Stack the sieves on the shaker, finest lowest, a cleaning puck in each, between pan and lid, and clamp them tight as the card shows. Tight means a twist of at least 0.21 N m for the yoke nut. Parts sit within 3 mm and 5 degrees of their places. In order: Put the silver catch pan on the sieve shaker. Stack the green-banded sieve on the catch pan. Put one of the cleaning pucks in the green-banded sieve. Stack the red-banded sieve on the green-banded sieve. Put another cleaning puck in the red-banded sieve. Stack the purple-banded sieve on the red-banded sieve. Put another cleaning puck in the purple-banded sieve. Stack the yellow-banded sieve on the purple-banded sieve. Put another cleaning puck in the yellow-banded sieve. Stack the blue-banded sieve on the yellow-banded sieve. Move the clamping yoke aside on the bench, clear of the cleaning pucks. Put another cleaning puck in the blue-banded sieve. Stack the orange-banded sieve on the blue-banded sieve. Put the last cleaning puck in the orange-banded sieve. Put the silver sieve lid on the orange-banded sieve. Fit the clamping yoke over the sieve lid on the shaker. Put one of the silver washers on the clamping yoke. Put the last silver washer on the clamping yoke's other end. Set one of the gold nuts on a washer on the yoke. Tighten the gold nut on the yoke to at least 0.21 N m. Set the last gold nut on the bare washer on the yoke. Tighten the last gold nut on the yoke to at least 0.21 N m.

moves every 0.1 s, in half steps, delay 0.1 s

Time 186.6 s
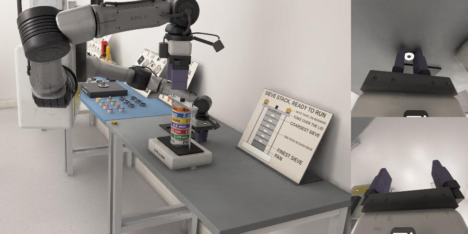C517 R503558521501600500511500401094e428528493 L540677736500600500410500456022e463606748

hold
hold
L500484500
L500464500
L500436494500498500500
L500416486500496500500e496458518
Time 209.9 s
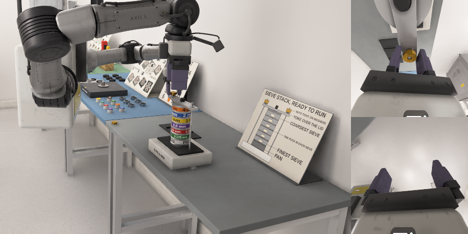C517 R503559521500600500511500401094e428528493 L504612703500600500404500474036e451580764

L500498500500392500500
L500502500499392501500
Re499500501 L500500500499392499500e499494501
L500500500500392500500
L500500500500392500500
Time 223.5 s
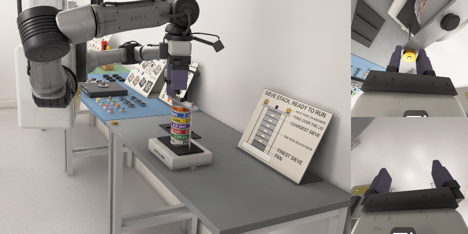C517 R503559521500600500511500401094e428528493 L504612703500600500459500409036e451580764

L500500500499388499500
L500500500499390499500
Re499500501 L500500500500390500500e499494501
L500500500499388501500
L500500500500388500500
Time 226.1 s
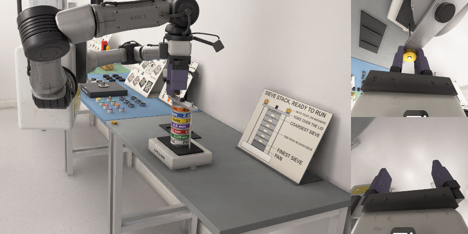C517 R503559521500600500511500401094e428528494 L504613704500600500427500432027e450580764

Re503506497 L501498499500616500500
L501498499500616500500
L501498499500614500500e503500500
L500498497500614500500
L500498497500614500500
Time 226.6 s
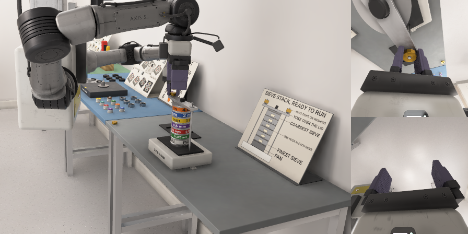C517 R503558521501600500511500401094e428529494 L504613704500600500404500529027e451581764

L500498497500614500500
L500498497500616500500e501494501
L500498497500616500500
L500498497500614500500
L499498499500614500500
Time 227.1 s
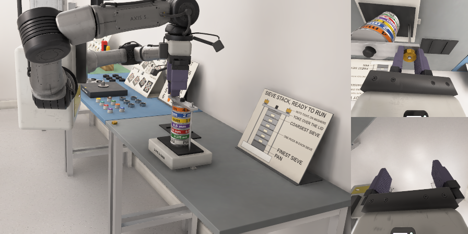C517 R503559521501600500511500401094e428529494 L504613704500600500476500597027e451581764

L499498499500612500514
L499498499500602500509
L500498500500584500500
L500500500500548500500e500496500
L500500500500518500500
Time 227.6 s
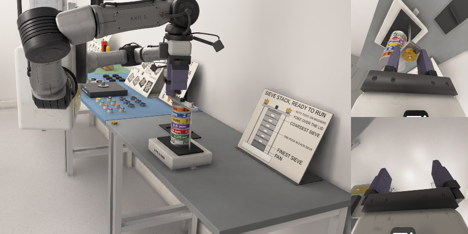C517 R503558521501600500511500401094e428528494 L504613703500600500560500580041e451583763

hold
hold
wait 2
L500500500500482500500
L500502500500462500500
L500502500500430500500
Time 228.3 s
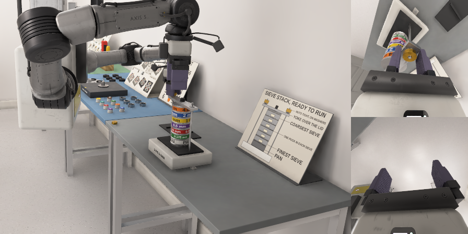C517 R503559521501600500511500401094e428528494 L504612703500600500559500581036e451582763

L500500500500404500500
L500500500500392500500e500494500
L500500500500390500500
L500500500500388500500
L500500500500388500500
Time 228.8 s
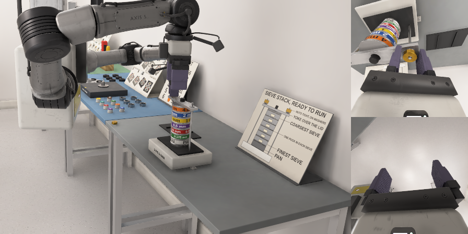C517 R503558521501600500511500401094e428528494 L504613703500600500481500598036e451582764

L500500500500388500500e500494500
L500500500500388500500
L500500500500388500500
L500500500500390500500
L500500500500390500500e501494501
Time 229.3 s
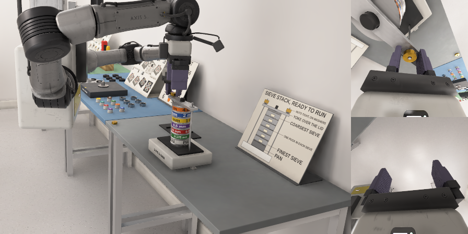C517 R503559521501600500511500401094e428528493 L504613703500600500406500535036e451581764

L500500500500388500500
L501500501500388500500
L500498500500388500500
Re500502500 L500500500500388500500e500494500
L500500500500388500500
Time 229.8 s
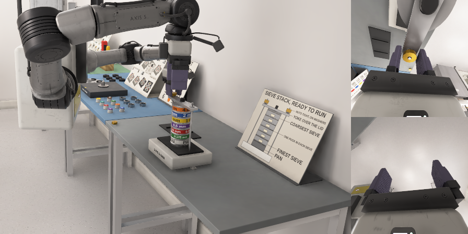C517 R503558521501600500511500401094e428528494 L504613703500600500421500439036e451581764

L500500500499388501500
L500500500497390500500
L500500500500390500500e499496501
L500500500500388500500
L500500500500388500500
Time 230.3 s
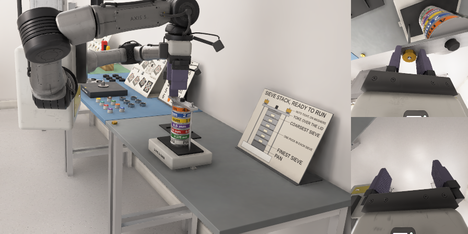C517 R503558521500600500511500401094e428528494 L504613704500600500510500400036e450580764

Re499502501 L500502500500392500479e499494501
L500500500500416500500
L500498500500442500500
L500498500500472500500
L500500500500490500500
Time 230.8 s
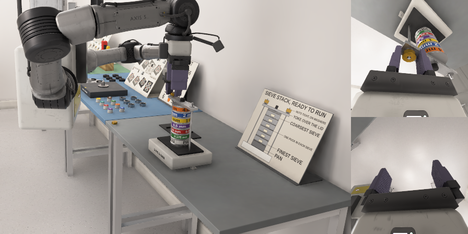C517 R503559521501600500511500401094e428528494 L504613703500600500580500440036e450579764

hold
hold
hold
hold
L501500499500530500500
L501500499500560500500
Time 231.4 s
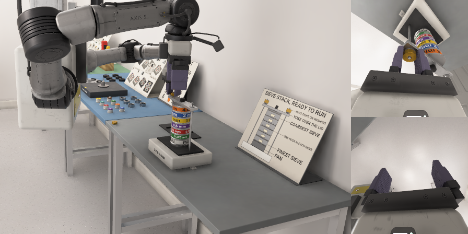C517 R503559521500600500511500401094e428528494 L504613704500600500581500442029e450579764

L501500499500582500500
L501500499500594500500
L501500499500602500500e500500500
L501500499500602500500
L501500499500602500500
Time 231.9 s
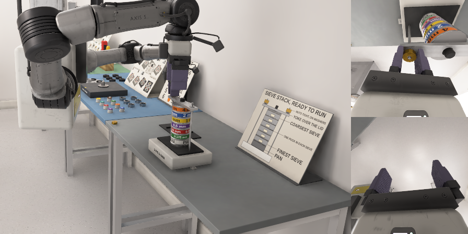C517 R503559521500600500511500401094e428528494 L504613704500600500515500401029e450580764

L501500499500602500500
L500500500500602500500
L500500500500600500500e500498500
L500500500500600500500
L501500499500600500500
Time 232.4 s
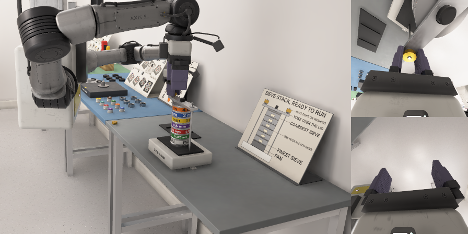C517 R503558521500600500511500401094e428528494 L504613703500600500431500428029e450580764

L501500499500590500500
L500500500500578500500
L500500500500574500500
L500500500500572500500e501496501
L501500499500572500500
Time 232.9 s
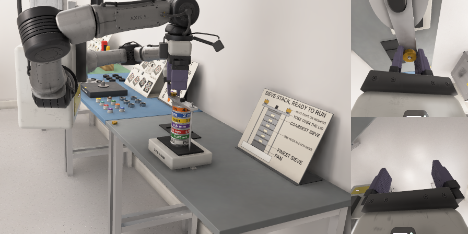C517 R503559521501600500511500401094e428528493 L504613703500600500400500496029e451581764

L501500499500572500500
L501500499500574500500
L501500501500570500500
L501500501500544500500
hold
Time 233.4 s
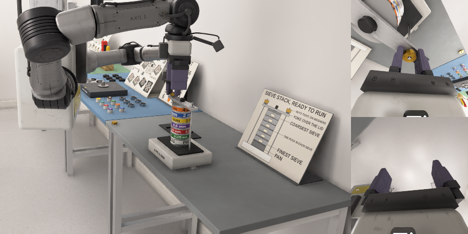C517 R503559521501600500511500401094e428528494 L504613703500600500416500555029e451582764

hold
hold
L501500499500522500500
L501500499500542500500
L501500499499550499500e499496501
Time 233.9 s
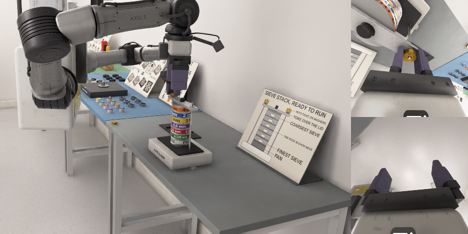C517 R503559521500600500511500401094e428528494 L504613703499600500424500565027e451582763

L501500499499550499500
L501500499501536499500
hold
L501500499500506500500
hold
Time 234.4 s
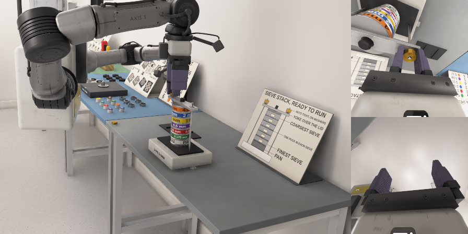C517 R503559521500600500511500401094e428528494 L504613704500600500444500583028e451581764

L501500499500506500500
L501500499499524499500
L501500499499544499500
L501500499500554500500
L501500499500552500500
L501500499500534500500
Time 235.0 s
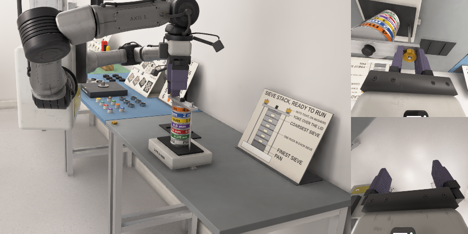C517 R503559521500600500511500401094e428528494 L504613704500600500466500594029e451582764

hold
hold
L499500499500500500515
L499500499500500500511
hold
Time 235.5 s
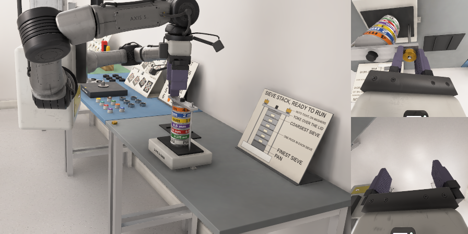C517 R503559521501600500511500401094e428528494 L504613704500600500480500598029e451582763

hold
L500496500
L501484501
L501470501
L504464507500496500500
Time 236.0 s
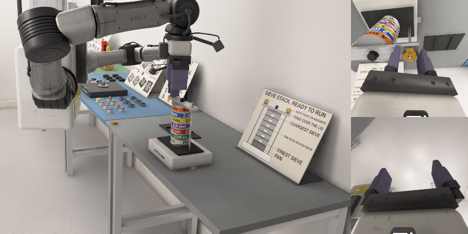C517 R503559521501600500511500401094e428528494 L504612703500600500480500598040e451582763

L510466516500490500504
L518478530500480500500
L524486544500472500500
L522498554500468500500e483494511
L514510557500466500500e476500515
